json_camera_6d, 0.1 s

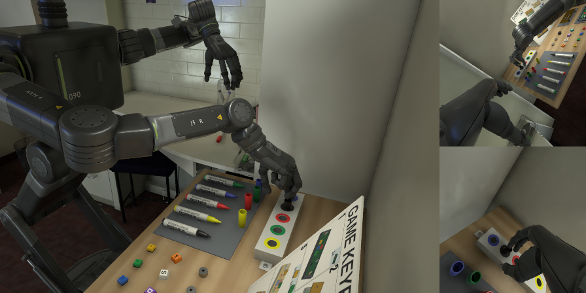R 144 109 766, 4 90 43, 97 8 -25, 31, tips 16 25 125, 24 70 125, 6 71 126, -10 42 58, -21 40 53. L -6 -198 946, -1 90 44, -60 -36 71, 96, tips 15 12 123, 21 -106 124, 4 -106 125, -13 -107 122, -28 -104 102. Base. Camera 513, 1 -89 -45
{"right": {"position": [0.144, 0.109, 0.766], "rotation": [0.254, -0.429, 0.867, 0.966, 0.076, -0.245], "gripper": 0.031, "thumb": [0.016, 0.025, 0.125], "index": [0.024, 0.070, 0.125], "middle": [0.006, 0.071, 0.126], "ring": [-0.010, 0.042, 0.058], "little": [-0.021, 0.040, 0.053]}, "left": {"position": [-0.006, -0.198, 0.946], "rotation": [-0.797, 0.261, -0.545, -0.604, -0.357, 0.713], "gripper": 0.096, "thumb": [0.015, 0.012, 0.123], "index": [0.021, -0.106, 0.124], "middle": [0.004, -0.106, 0.125], "ring": [-0.013, -0.107, 0.122], "little": [-0.028, -0.104, 0.102]}, "base": [0.000, 0.000, 0.000]}

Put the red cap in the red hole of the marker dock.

{"right": {"position": [0.098, 0.101, 0.777], "rotation": [0.254, -0.431, 0.866, 0.967, 0.092, -0.237], "gripper": 0.046, "thumb": [0.016, 0.017, 0.125], "index": [0.023, 0.077, 0.125], "middle": [0.007, 0.077, 0.126], "ring": [-0.010, 0.041, 0.062], "little": [-0.021, 0.039, 0.056]}, "left": {"position": [-0.006, -0.198, 0.946], "rotation": [-0.797, 0.262, -0.545, -0.604, -0.357, 0.713], "gripper": 0.096, "thumb": [0.015, 0.012, 0.123], "index": [0.021, -0.106, 0.124], "middle": [0.004, -0.106, 0.125], "ring": [-0.013, -0.107, 0.122], "little": [-0.028, -0.104, 0.102]}, "base": [0.000, 0.000, 0.000]}
